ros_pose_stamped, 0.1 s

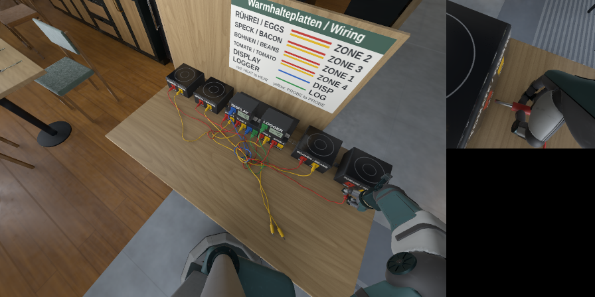R 371 565 828, -40 49 -77, 67 -43 -61, 1, tips 14 36 106, 19 58 108, 6 45 62. Base. Head 108 62. Camera -80 234 1579, -15 45 -88, 95 31 0
pose: {position: {x: 0.3712, y: 0.5649, z: 0.8276}, orientation: {x: -0.842, y: -0.423, z: 0.070, w: 0.328}}
gripper: {position: 0.0007}
thumb: {thumb_x: 0.0142, thumb_y: 0.0360, thumb_z: 0.1058}
index: {index_x: 0.0188, index_y: 0.0584, index_z: 0.1076}
middle: {middle_x: 0.0064, middle_y: 0.0450, middle_z: 0.0624}
base: {forward: 0.0000, left: 0.0000, turn_left: 0.000}
head: {pan: 1.890, tilt: 1.082}

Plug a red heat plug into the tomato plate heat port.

pose: {position: {x: 0.3714, y: 0.5649, z: 0.8277}, orientation: {x: -0.841, y: -0.424, z: 0.071, w: 0.329}}
gripper: {position: 0.0000}
thumb: {thumb_x: 0.0164, thumb_y: 0.0442, thumb_z: 0.1016}
index: {index_x: 0.0203, index_y: 0.0505, index_z: 0.1031}
middle: {middle_x: 0.0064, middle_y: 0.0450, middle_z: 0.0618}
base: {forward: 0.0002, left: 0.0000, turn_left: 0.000}
